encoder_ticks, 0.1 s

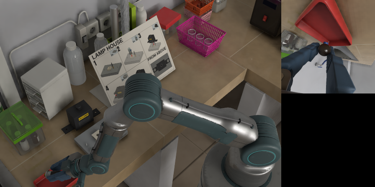R joints -51 57 105 3 -35 -1, 489 546 74, 52 59 -61, -75 66 0, 26. Torso joints 261. Camera -258 677 1328, 53 -39 -75, -60 -80 0
1473,2695,3247,2080,1650,2037,26,261

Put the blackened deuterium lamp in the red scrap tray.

1473,2701,3245,2080,1648,2036,0,261
